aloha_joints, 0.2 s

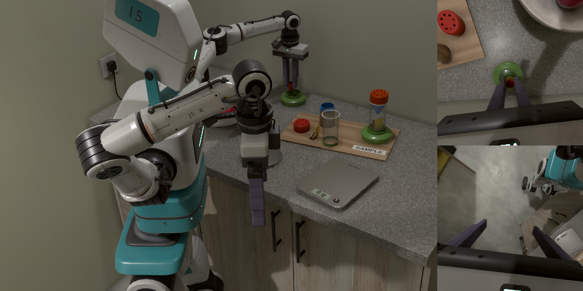R joints 5 138 18 89 141 -107 13, 324 -392 383, 0 0 -100, 0 100 0, 128. L joints 115 76 -119 51 97 -91 34, 398 687 78, -1 0 -100, -87 50 0, 23. Torso joints 387. Base. Camera 386 -1257 1076, -13 83 -54, 99 9 -10
[2.014, 1.320, -2.080, 0.891, 1.701, -1.582, 0.594, 0.18, 0.095, 2.409, 0.308, 1.558, 2.454, -1.876, 0.230, 1.00, 0.387, 0.000, 0.000, 0.000]

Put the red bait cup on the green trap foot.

[2.012, 1.322, -2.080, 0.898, 1.699, -1.578, 0.601, 0.17, 0.094, 2.410, 0.308, 1.558, 2.454, -1.876, 0.230, 1.00, 0.387, 0.000, 0.000, 0.000]
